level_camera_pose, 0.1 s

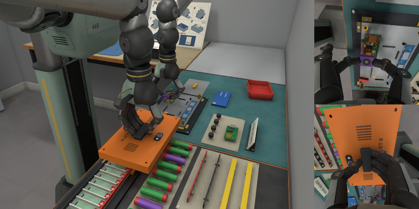R -43 373 520, 1 100 0, -91 1 41, 18, tips 0 -19 145, 23 17 146, 0 17 146, -23 17 146. L 32 435 810, -1 100 1, 91 1 -41, 22, tips 0 21 127, 23 -84 142, 0 -19 131, -23 -83 143. Base. Camera 467, -1 50 86, 100 1 0
R489593380501600500409501541018t500500500i500500500m500500500r500500500 L508609453499600501591501459022t500500500i500500500m500500500r500500500 B500500500

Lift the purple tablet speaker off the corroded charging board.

R489593380501600500409501541003t500519492i500487495m500488496r500487495 L508609452499600501591501459008t500479487i500503502m500536470r500503501
